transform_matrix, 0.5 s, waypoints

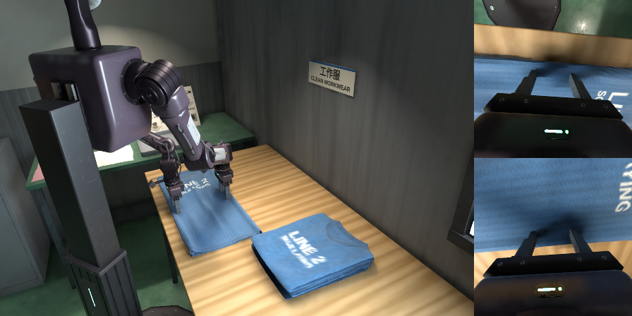R 506 -117 21, 0 0 -100, 63 78 0, 66. L 325 26 20, 0 0 -100, 63 77 0, 66. Base. Camera -601 -840 842, 78 45 -44, 47 -88 -6
right matrix: -0.776 0.631 0.004 0.506 0.631 0.776 0.001 -0.117 -0.003 0.003 -1.000 0.021; gripper: 0.066
left matrix: -0.775 0.632 0.000 0.325 0.632 0.775 0.001 0.026 0.000 0.001 -1.000 0.020; gripper: 0.066
base: 0.000 0.000 0.000

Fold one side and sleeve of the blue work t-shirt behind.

right matrix: -0.776 0.631 0.004 0.506 0.631 0.776 0.001 -0.117 -0.002 0.004 -1.000 0.017
left matrix: -0.775 0.633 0.000 0.325 0.633 0.775 0.001 0.026 0.001 0.001 -1.000 0.017
